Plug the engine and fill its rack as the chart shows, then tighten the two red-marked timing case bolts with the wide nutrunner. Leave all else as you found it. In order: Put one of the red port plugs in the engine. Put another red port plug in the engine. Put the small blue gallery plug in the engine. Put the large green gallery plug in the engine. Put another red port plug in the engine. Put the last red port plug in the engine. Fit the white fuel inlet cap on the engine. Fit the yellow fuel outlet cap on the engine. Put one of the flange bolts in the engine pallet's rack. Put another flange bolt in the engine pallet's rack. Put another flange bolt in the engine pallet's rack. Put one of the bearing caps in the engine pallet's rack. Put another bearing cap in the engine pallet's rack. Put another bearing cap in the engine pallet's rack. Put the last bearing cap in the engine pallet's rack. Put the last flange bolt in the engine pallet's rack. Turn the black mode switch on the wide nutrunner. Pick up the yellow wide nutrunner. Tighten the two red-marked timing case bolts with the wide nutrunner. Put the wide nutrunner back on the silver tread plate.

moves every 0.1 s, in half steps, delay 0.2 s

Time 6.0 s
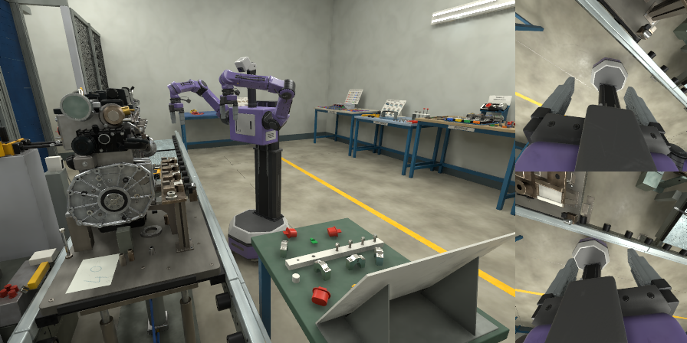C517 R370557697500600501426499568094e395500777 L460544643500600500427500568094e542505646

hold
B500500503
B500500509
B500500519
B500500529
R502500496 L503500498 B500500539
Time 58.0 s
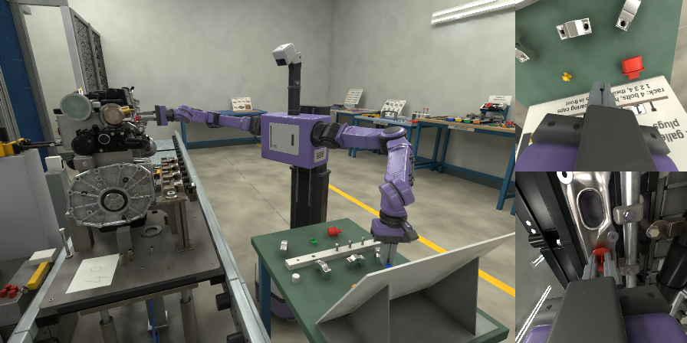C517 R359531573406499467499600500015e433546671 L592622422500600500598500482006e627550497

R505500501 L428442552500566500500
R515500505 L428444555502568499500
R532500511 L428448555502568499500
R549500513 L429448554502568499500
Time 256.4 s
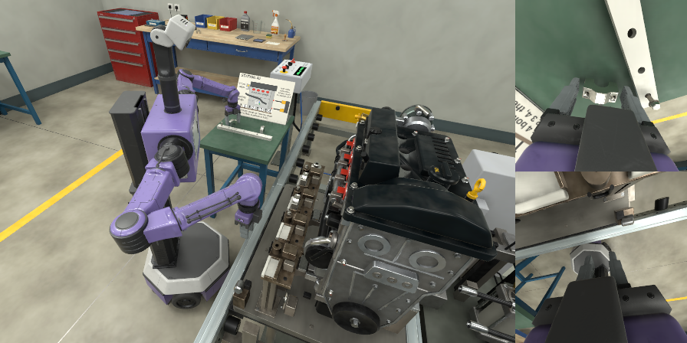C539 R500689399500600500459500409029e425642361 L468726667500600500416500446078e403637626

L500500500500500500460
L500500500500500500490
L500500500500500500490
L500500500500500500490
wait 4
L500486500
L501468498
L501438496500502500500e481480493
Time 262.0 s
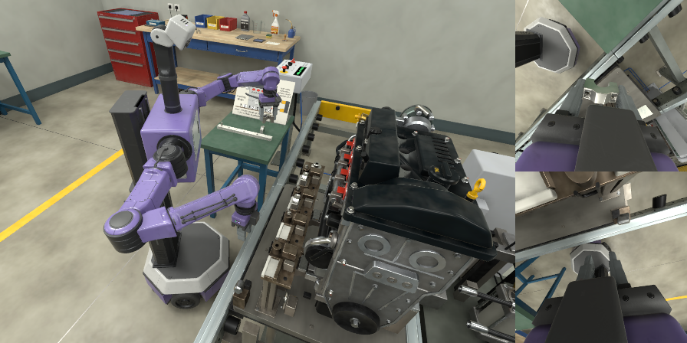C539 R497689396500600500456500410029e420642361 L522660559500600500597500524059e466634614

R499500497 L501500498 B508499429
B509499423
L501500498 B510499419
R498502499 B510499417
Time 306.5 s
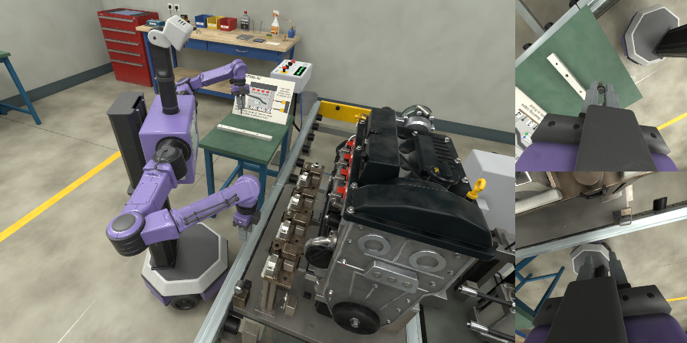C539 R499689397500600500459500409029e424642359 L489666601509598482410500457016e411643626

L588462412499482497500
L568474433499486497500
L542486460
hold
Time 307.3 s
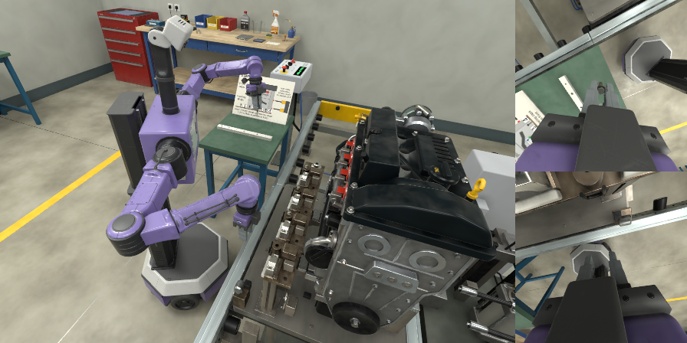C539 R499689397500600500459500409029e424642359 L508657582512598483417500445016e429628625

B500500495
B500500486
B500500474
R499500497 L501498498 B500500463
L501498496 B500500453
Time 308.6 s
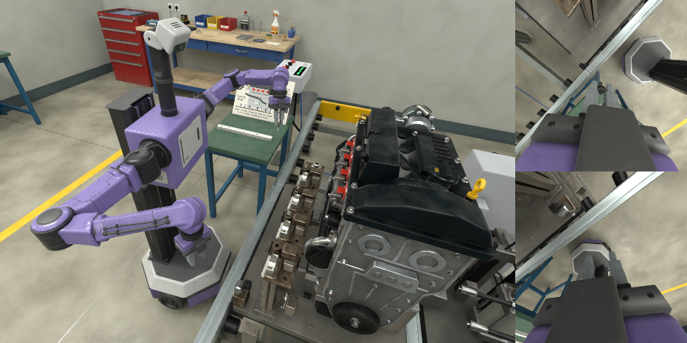C539 R453689369500600500426500433029e369642364 L537657534504598479401500483016e481627605

B500500417
B500500420
B500500424
B500500431
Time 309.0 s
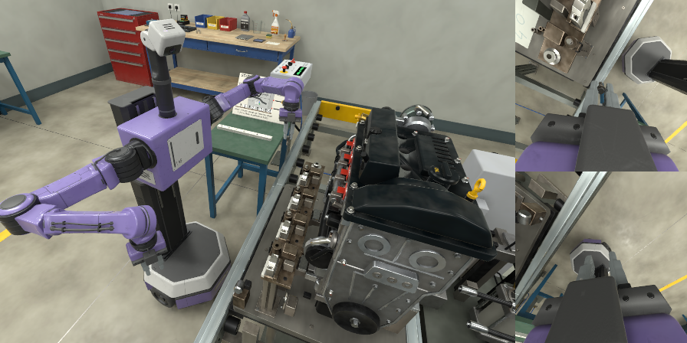C539 R423689361500600500412500452029e340642377 L543657502499598479400500507016e506627584

B500500438
B500500446
R502500501 B500500454
L501500503 B500500464
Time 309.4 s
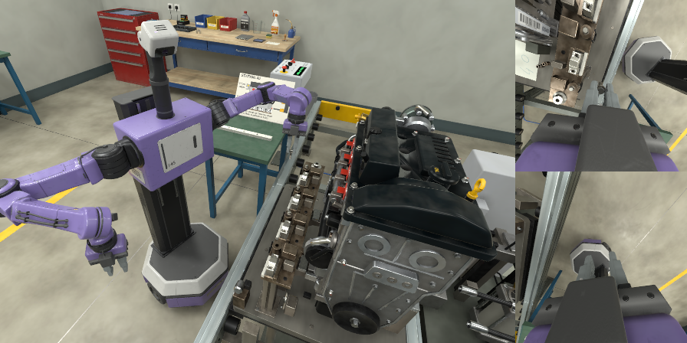C539 R399689361500600500405500469029e321642391 L543657477495598480403500525016e522627565

B500500475
B500500486
R504498501 L501500504
hold
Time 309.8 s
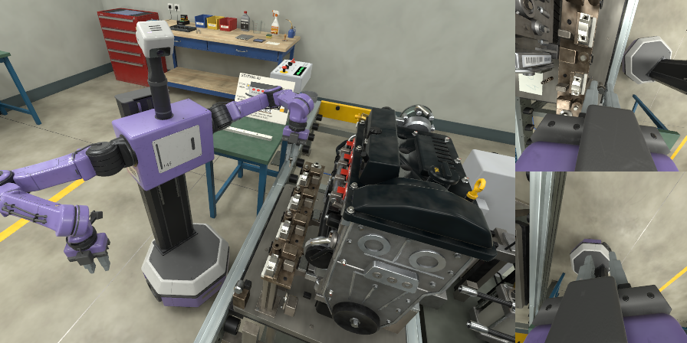C539 R389689362500600500403500477029e314642398 L541657466493598480405500533016e527627556

hold
R501500498
hold
hold
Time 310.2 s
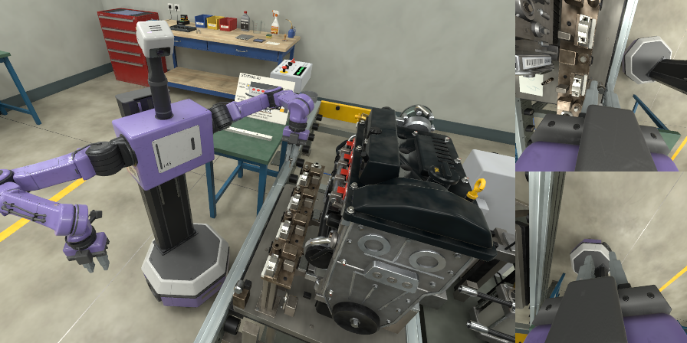C539 R389689362500600500403500477029e313642398 L541657466493598480406500533016e527628556

hold
hold
L496500486
L493500466500498500500
L486502431500494500500
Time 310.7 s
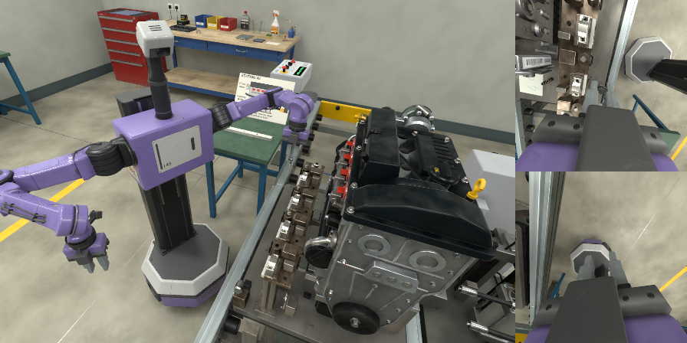C539 R389689362500600500403500477029e313642398 L541657467493598480406500533016e527628556

L480502400500492500500
L473504367500488500500
L469506343498486499500
L465508329498486499500
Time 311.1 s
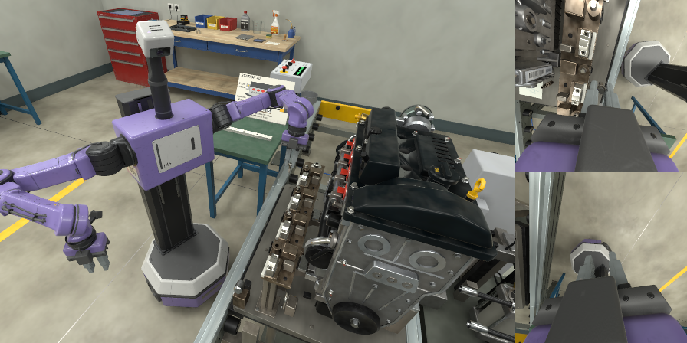C539 R389689362500600500403500477029e313642398 L539657453494598481404500529016e531621545

L463510322497486501500
L462512319496486501500
L462514319496484499500
L462516319496484499500
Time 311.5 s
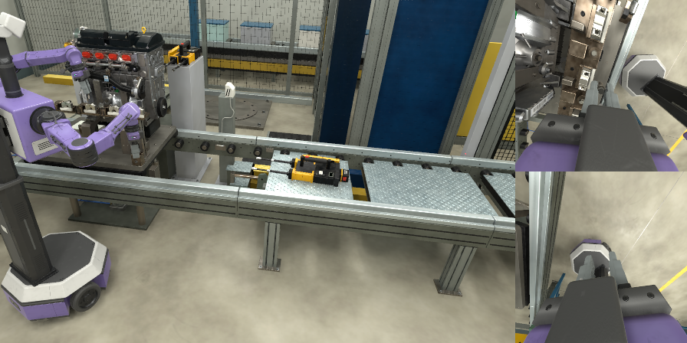C531 R366707632500600500543500410029e347660550 L272677760520598499499499400016e181633739

L683516500502486497500
L669516501501486498500
L648514500501488498500
L612512501501490498500
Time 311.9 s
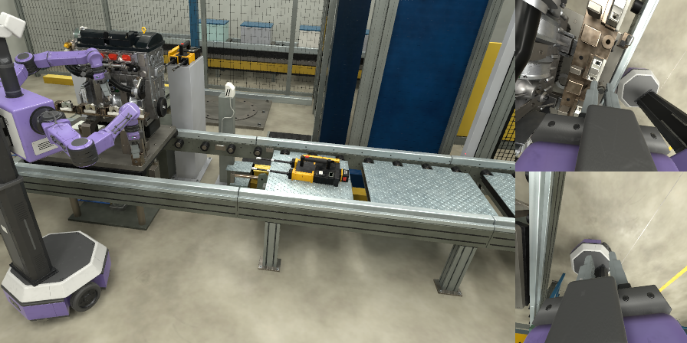C531 R366707632500600500543500410029e347660550 L300679760520598501507499400016e208632739

L580508500
L545504500
hold
hold
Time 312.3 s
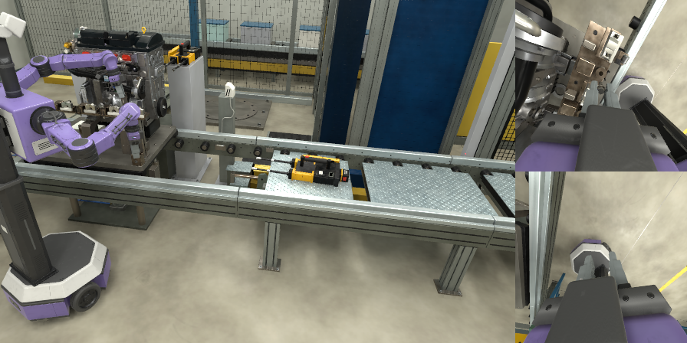C531 R366707632500600500543500410029e347660550 L316681760520598502512500401016e224634734

hold
hold
L500514500
L499530502
L499550502
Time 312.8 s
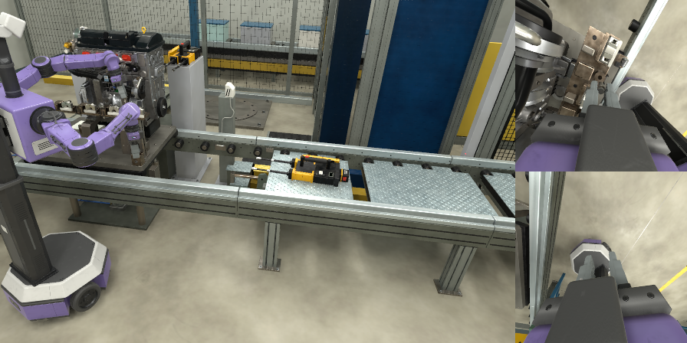C531 R366707632500600500543500410029e347660550 L317681760521598502512500401016e225635734

L499560502
L500558500
L500550500
L500536500
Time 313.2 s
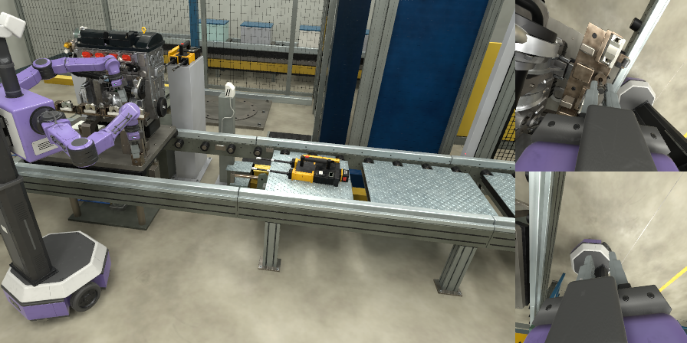C531 R366707632500600500543500410029e347660550 L316688760521598502512500401016e225637735

L500524500
L500514500
hold
hold
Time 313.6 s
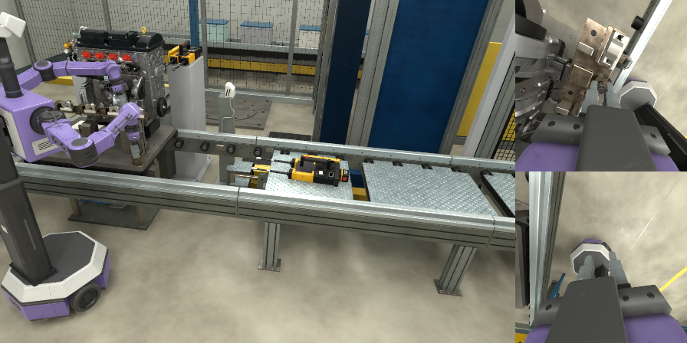C531 R366707632500600500543500410029e347660550 L317694760521598502512500401016e224641736

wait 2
L500506500
L500514500
L500524500
L500532500
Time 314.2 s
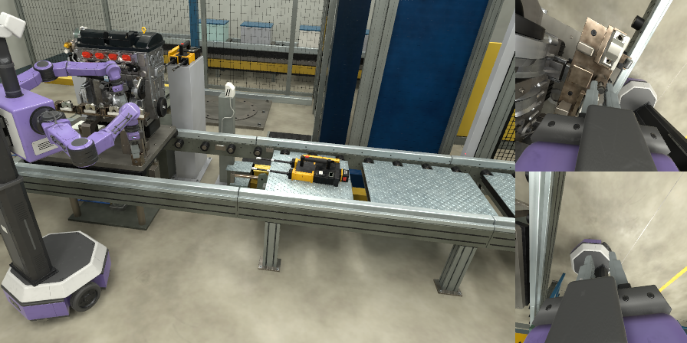C531 R366707632500600500543500410029e347660550 L317695760521598502512500401016e224641737

L498532499
L498526499
L500516500
L500508500500500500512
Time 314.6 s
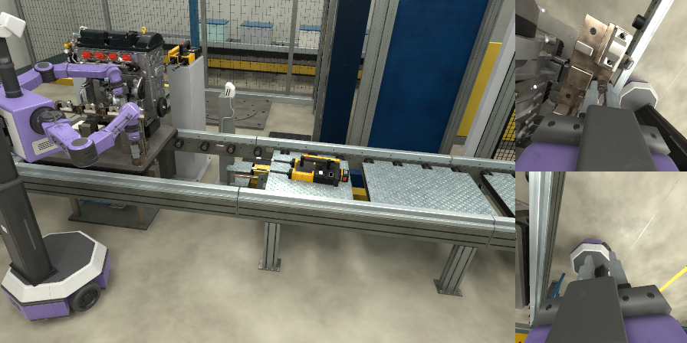C531 R366707632500600500543500410029e347660550 L317700760521598502512500401016e224643737

hold
hold
hold
hold
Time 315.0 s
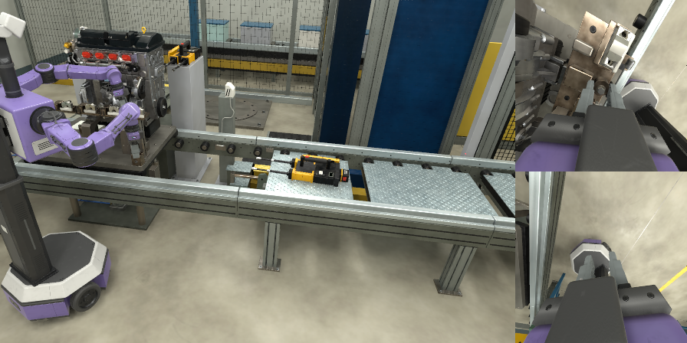C531 R366707632500600500543500410029e347660550 L317701760521598502512500401028e224644737

L498492499
L498480499
L497462501
L494446499500502500500
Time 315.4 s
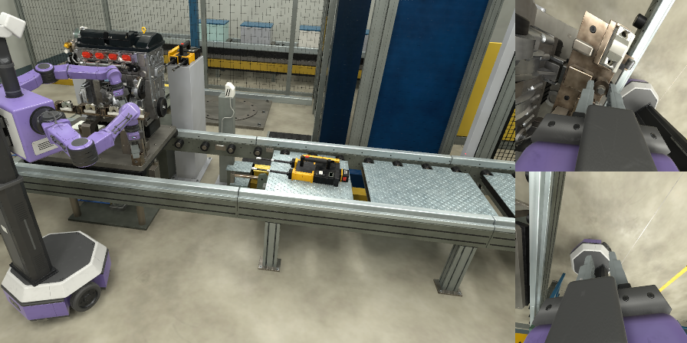C531 R366707632500600500543500410029e347660550 L317700760521598502512500401028e224643737

L480436495496510502500
L459434491494520506500
L430444485490536513500
L400456478487548518500
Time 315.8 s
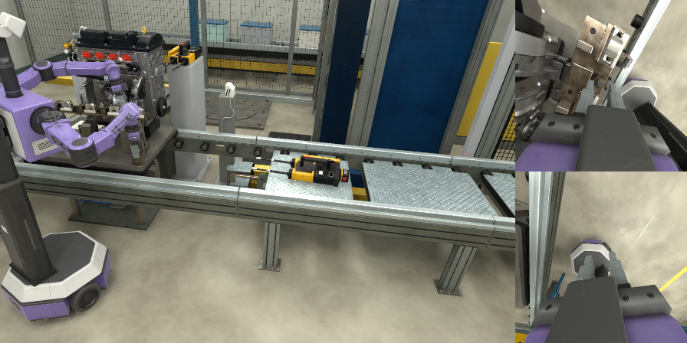C531 R366707632500600500543500410029e347660550 L314692760520598500508499400028e222639737

L374470476484560523500
L355478476481568526497
L346484475479572527500
L341488479478572529500
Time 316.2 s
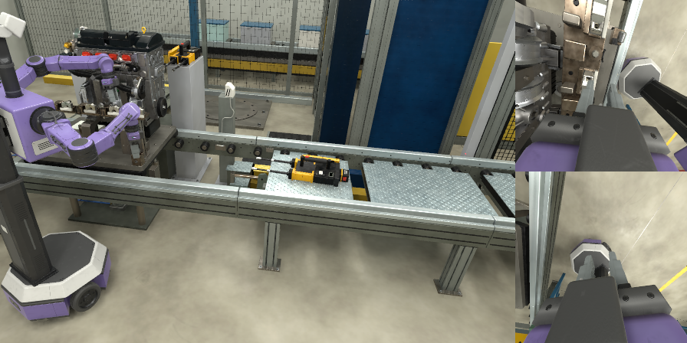C531 R366707632500600500543500410029e347660550 L300686757510599491484493402026e215635738

L342488482479570527500
L343488488480570528500
L347488492481568526500
L348490498481568526500
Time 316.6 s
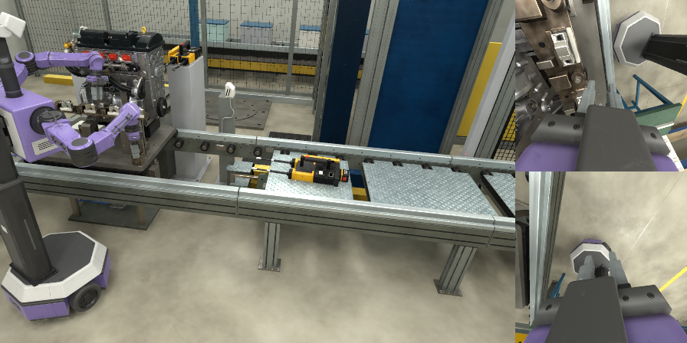C531 R366707632500600500543500410029e347660550 L273684753489597480447477418025e199629739

L352490503481566526500
L353490506480566528500
L356490512480566528500
L356490517480566528500
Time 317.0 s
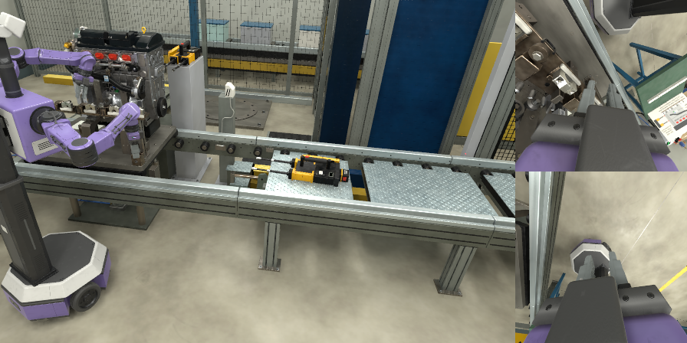C531 R366707632500600500543500410029e347660550 L250682753469592479426462445025e189623736

L357490522480568528500
L359490526480570528500
L370492528481568526500
L384492527484562523500
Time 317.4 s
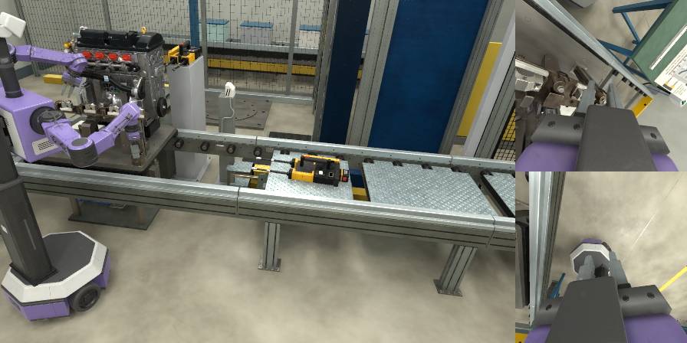C531 R366707632500600500543500410029e347660550 L227681756449585485418447478025e181617730

L410494524487548520500
L436496519491536515500
L462498512
hold
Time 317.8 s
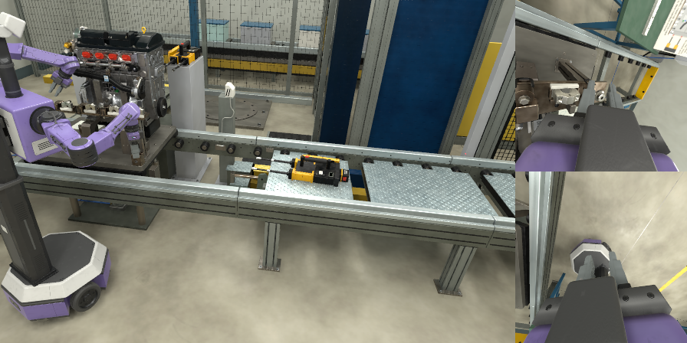C531 R366707632500600500543500410029e347660550 L212680760438578495422438506025e175612725

hold
hold
hold
hold
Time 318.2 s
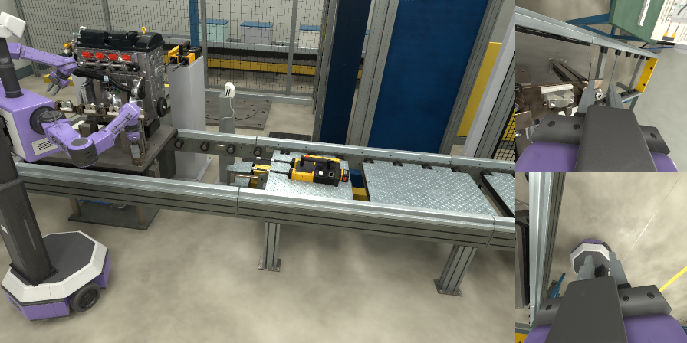C531 R366707632500600500543500410029e347660550 L209680761436577497423436510025e175612724

B500500495
B500500487
B500500477
R501500498 L503498499 B500500468
B500500460
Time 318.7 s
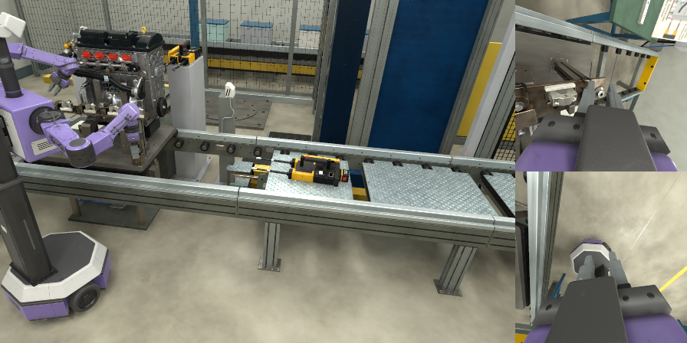C531 R366707628500600500540500409029e345660547 L214680762436577499424436512025e178612726

R499500497 B500500451
R499500497 L502500501500502500500 B500500444
B500500436
B500500431
